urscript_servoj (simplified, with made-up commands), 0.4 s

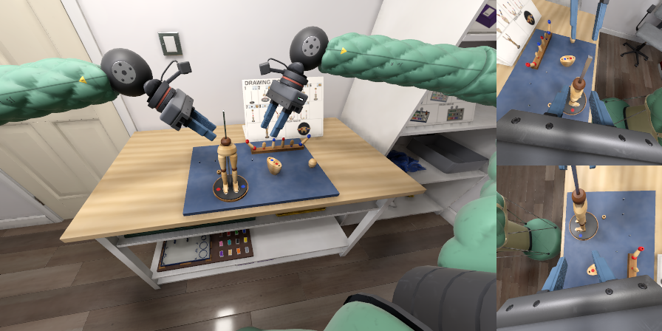R joints 117 67 -99 128 -57 75 -37, 558 -219 243, -6 42 -90, 99 12 0, 47. L joints 101 43 -85 125 -63 52 -20, 571 -50 255, -10 -71 -70, -99 14 0, 40. Torso joints 458. Camera 141 -27 486, 73 -22 -65, -29 -96 0
right: servoj([2.0388, 1.1620, -1.7265, 2.2369, -1.0026, 1.3146, -0.6381])
right: rq_move(146)
left: servoj([1.7612, 0.7539, -1.4887, 2.1766, -1.0975, 0.9020, -0.3484])
left: rq_move(163)
set_torso([0.458])

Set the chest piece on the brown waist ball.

right: servoj([1.9201, 1.0886, -1.7239, 2.0972, -0.8780, 1.4859, -1.2880])
right: rq_move(136)
left: servoj([1.7564, 0.8769, -1.4345, 2.1717, -0.9922, 0.9983, -0.4625])
